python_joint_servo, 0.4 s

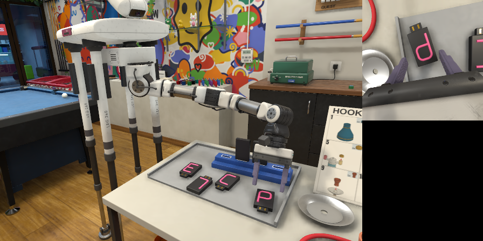R joints -39 80 83 62 82 76 55, 909 3 53, 11 -41 -91, -96 -26 0, 72. Torso joints 594. Base. Camera 1197 -616 477, -71 64 -30, 68 73 -4
arm.servo_j([-0.687, 1.394, 1.453, 1.085, 1.428, 1.328, 0.958])
arm.gripper.move(0.072)
torso.move(0.594)
base.move(0.000, 0.000, 0.000)

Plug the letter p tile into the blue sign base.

arm.servo_j([-0.729, 1.363, 1.491, 1.168, 1.484, 1.247, 0.808])
